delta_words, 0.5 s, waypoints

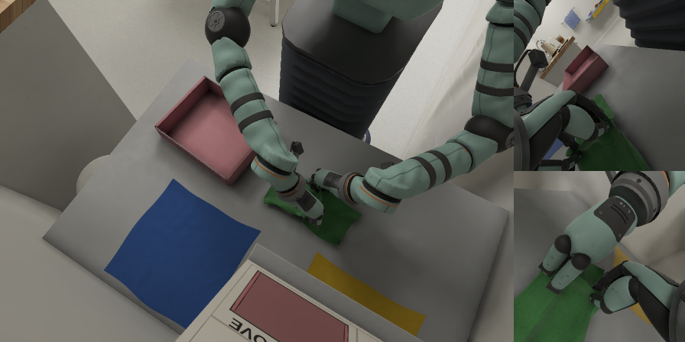R 98 752 185, 0 100 0, 75 0 -66, 0, tips 14 35 102, 17 47 105, 4 48 104. L 137 752 245, 0 100 0, 85 0 -52, 0, tips 14 -36 102, 18 -48 104, 4 -48 104. Base. Camera 1598, -3 93 36, 100 3 0

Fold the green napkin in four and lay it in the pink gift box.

R left 3 up 40 away 3 tipaway 0t500510496i500492497m500498499 L left 2 up 40 away 3 tipaway 0 open 1t501490496i499508497m500503499 B500500500
